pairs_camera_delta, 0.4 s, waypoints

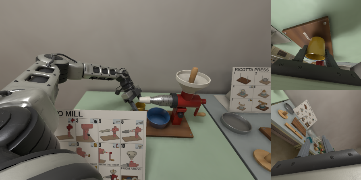R 615 306 -25, 38 -48 79, 25 -77 -59, 41. L 27 100 609, 48 86 19, 55 -47 69, 57. Base. Head 42 34. Camera 498, 0 -83 -56

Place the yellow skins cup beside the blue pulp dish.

R: position x=+0 y=+1 z=-1 | L: position x=-14 y=+22 z=-33 rotation rx=-0.2 ry=+11.2 rz=+7.4 grip=-3 | base forward=+0 left=+0 turn_left=+0.0 | head pan=-0.1 tilt=+0.0
